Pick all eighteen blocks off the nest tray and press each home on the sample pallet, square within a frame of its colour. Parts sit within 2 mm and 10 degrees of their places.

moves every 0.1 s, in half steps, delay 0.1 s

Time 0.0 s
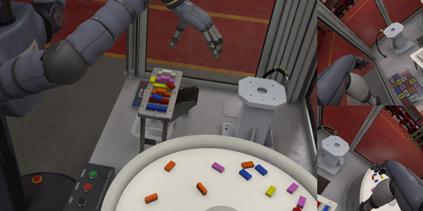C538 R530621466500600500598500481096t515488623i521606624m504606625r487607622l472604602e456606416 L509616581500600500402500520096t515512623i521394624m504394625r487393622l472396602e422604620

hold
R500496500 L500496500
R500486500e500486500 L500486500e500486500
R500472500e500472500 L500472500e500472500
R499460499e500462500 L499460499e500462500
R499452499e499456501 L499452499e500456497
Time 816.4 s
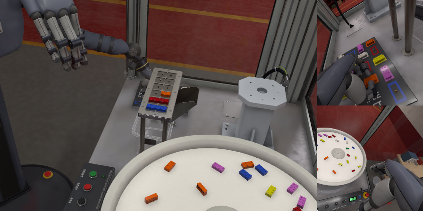C538 R460584395500600500567500426096t515488623i521606624m504606625r487607622l472604602e371569399 L507745570495598480401498515004t518468606i518441608m506455563r490457556l478458551e410675583

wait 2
L500506500t499495497i502508496
L500504500t500498499i501503499
L500502500t500501500i500499500
L500500500t500503500i499498500
Lt500504501i499496500
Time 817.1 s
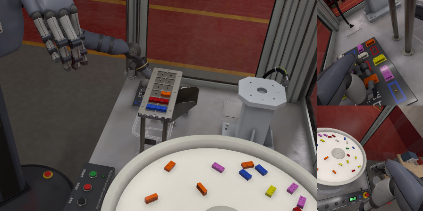C538 R460584395500600500567500426096t515488623i521606624m504606625r487607622l472604602e371569399 L507745570495598480401498515005t518468606i519441608m506455563r490457556l478458551e410675583

L500496500t500504500i499495500
L499488501t500501500i500496500m500501505r500501502l500501501
L499482501m500502507r500502506l501502505
L497484503499500499500m500501507r500501504l500501504
L497490503498500496500m500500506r500501503l500501503
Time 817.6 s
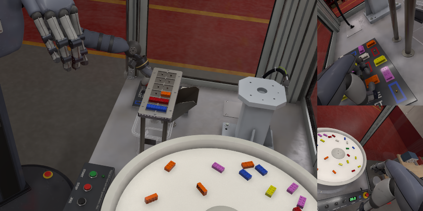C538 R461584395500600500567500426096t515488623i521606624m504606625r487607622l472604602e371569399 L507742570495598480401498515010t518471606i518435608m506457569r490459560l478460554e410675583

Lr500500502l500500502
Lt499500500m500499503
Lr500500502l501500502
Lm500500501r500500502
Lt500496500i500505500r500501503l501501502
Lt500495500i500506500
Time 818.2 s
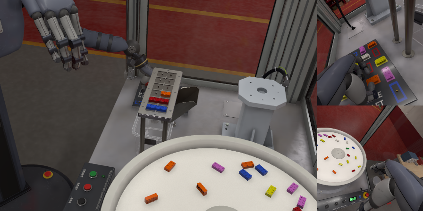C538 R461584395500600500567500426096t515488623i521606624m504606625r487607622l472604602e371569399 L507741570497598480401500515010t517471606i518435608m506456574r490459564l479461558e408674584

Li500506500
Li500505499
Lt500498500
Lt500498500i500502500
Lt500497500i500501500
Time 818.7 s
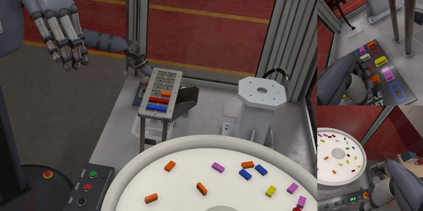C538 R461584395500600500567500426096t515488623i521606624m504606625r487607622l472604602e371569399 L507741570497598480401500515001t517465607i518443608m506457574r490460566l479461559e408674584

Lt500497500i500501500
Lt501496497i501506497m500500499r500500499
Lt500499500i500501500m500499500r500500501
Lt501496498i501505498m500500499r500500499l500499499
Lt500501501i500498501m500500501r500500501l500499500
L500502500l500500501
L500504500
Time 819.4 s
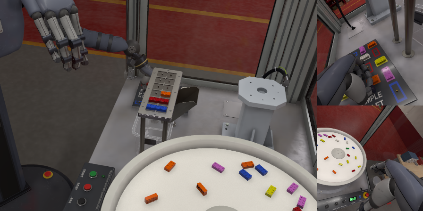C538 R461584395500600500567500426096t515488623i521606624m504606625r487607622l472604602e371569399 L507741570497598480401500515000t518460605i519447607m506457573r490460565l479461559e408674584

L500506500
L500508500
L500508500
L500508500
L500508500
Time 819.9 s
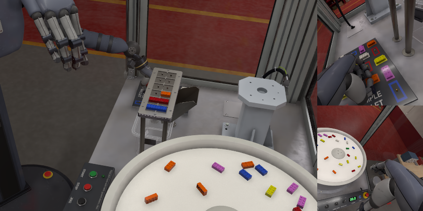C538 R461584395500600500567500426096t515488623i521606624m504606625r487607622l472604602e371569399 L507743570497598480401500515000t518462606i519444608m506457574r490460566l479461560e409675583

L499510499
L499512499
L499514499500500500500t499501502i499499501
L497514500
L497514500i499498502
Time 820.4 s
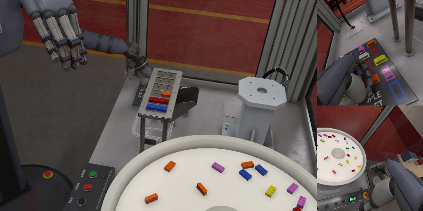C538 R460584395500600500567500426096t515488623i521606624m504606625r487607622l472604602e371569399 L507744570498598480401501515000t518461605i519445607m506457574r490460566l479461560e409675583

Lt499502503i499498502
hold
Lt499502504i499497502
hold
L497518500t500503504
Lt499503504i499497502
L499522501t499504505i499497503
hold
L497524500
Lt499505505
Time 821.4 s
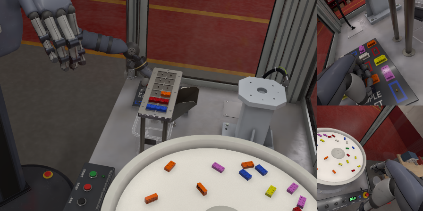C538 R460584395500600500567500426096t515488623i521606624m504606625r487607622l472604602e371569399 L507744570499598480401502515000t518461605i519445607m506457574r490460566l479461560e409675583

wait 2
L497514500t499514506i498489502
L497504500t499515506i498488502
L497486500t499516505i498489501
L497468503501500501500t499510502i500500499
L501448514511500497500t500498497i501504498e488490511
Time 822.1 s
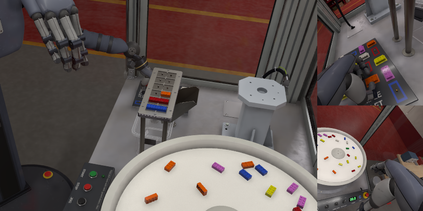C538 R461584395500600500567500426096t515488623i521606624m504606625r487607622l472604602e371569399 L507743570497598480401500515013t517473610i517433609m506457574r490460566l479461560e409675583

L502446531522500496500t501493496e488488513
L507456552528500496500e495486517
L512466567531500496500i500501500
L514478574531500496500
L511488572531500496500
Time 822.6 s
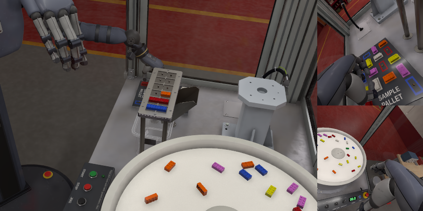C538 R460584395500600500567500426096t515488623i521606624m504606625r487607622l472604602e371569399 L509731581501600499401501515007t518469607i518437608m506457574r490460566l479461560e406671588

L507506555528500496500
L505522534524500497500
L501534514514500499500
L500534503
L500522500501500499500
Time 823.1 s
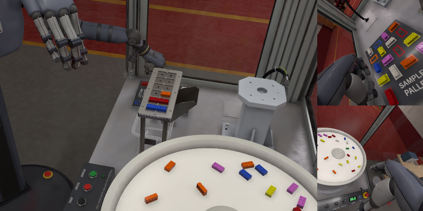C538 R461584395500600500567500426096t515488623i521606624m504606625r487607622l472604602e371569399 L511733594504598521401500516007t518469606i518437608m506457574r490460566l479461560e408671588

L500508500
hold
hold
L500508500t500498500i501504500
L500518500t500497500i501505500
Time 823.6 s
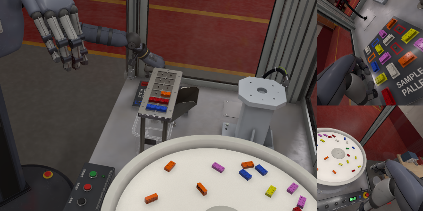C538 R461584395500600500567500426096t515488623i521606624m504606625r487607622l472604602e371569399 L511736595504598521401501516007t518469606i518437608m506457574r490460566l479461560e408672587

L501522499t500497500i501505500
L500522500t500497500i500504500
L500516500
L500512500t500497500
L499508499
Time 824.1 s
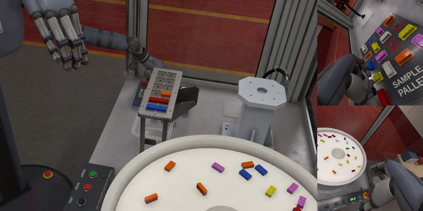C538 R461584395500600500567500426096t515488623i521606624m504606625r487607622l472604602e371569399 L511741595504598521401501515000t518465607i519444608m506457574r490460566l479461560e409673586

L499508499t500500499i500503499r500500499l500500499
L500510500t501494495i502508495m500500497r500500497l500500498
L500510500500500503500t500500499i500502499m500500499r500499500l501500500
L500510500t500495498i500503499m500500498r500499498l500499499
L497512500t499501502i498494504m500500502r500500501l500500501
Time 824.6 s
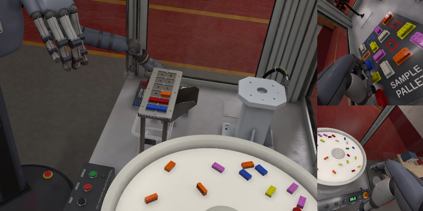C538 R460584395500600500567500426096t515488623i521606624m504606625r487607622l472604602e371569399 L511743594504598521401501516000t518461604i520449605m506457573r490460565l479461559e410673585

hold
L497514503t500502503i498493505
Li498493505
Li498493505
L499514501t500502503i498493505
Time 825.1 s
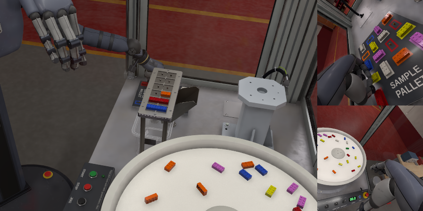C538 R460584395500600500567500426096t515488623i521606624m504606625r487607622l472604602e371569399 L511743594504598521401501516000t518461605i519446606m506457574r490460566l478461560e410673585

Lt500503503i498492506
Lt500508503i497487505
L497508503t500515504i497481505
L497498503t500516504i497480504
L497482503t501515504i500497499
L500462500t500501499i501503498
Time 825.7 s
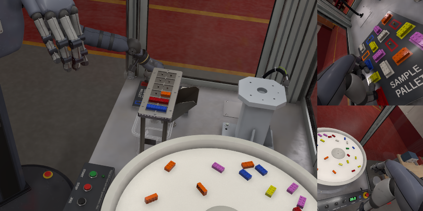C538 R461584395500600500567500426096t515488623i521606624m504606625r487607622l472604602e371569399 L511743594503598521401500516018t517475609i516428611m506457574r490460566l478461560e410673585

L505438491500502500500t500495497i501507497
L512418481500506503500
L517408469499512507500
L520406459499516510500i500501500
L522406452498520511500t500499500
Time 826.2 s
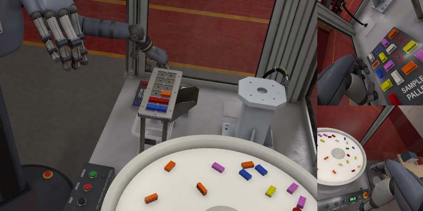C538 R460584395500600500567500426096t515488623i521606624m504606625r487607622l472604602e371569399 L513724590502598521402497522011t518472606i517434608m506457574r490460566l478461560e410669591

L520408445498524511500
L518412438498526511500
L516416434495526512500
L515422430493528510500
L514426424493532510500
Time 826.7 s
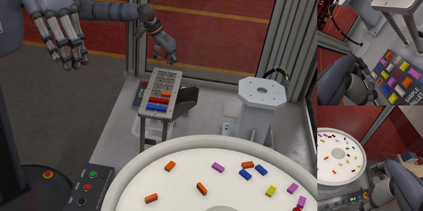C538 R461584395500600500567500426096t515488623i521606624m504606625r487607622l472604602e371569399 L518700574496598519410488543010t518471606i517434608m506457574r490460566l478461560e422659599

L513430420492534509500
L508434416492534509500
L504442415490536508500
L502448413489536506500
L500456414489536503500
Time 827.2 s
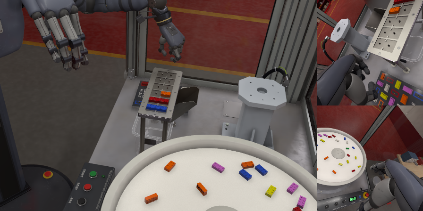C538 R461584395500600500567500426096t515488623i521606624m504606625r487607622l472604602e371569399 L520683551494599514430486570010t518471606i517434608m506457574r490460566l478461560e439651600

L498460415489536503500
L495464415489536503500
L495468415489536501500
L494474417490536499500
L493480418489536501500
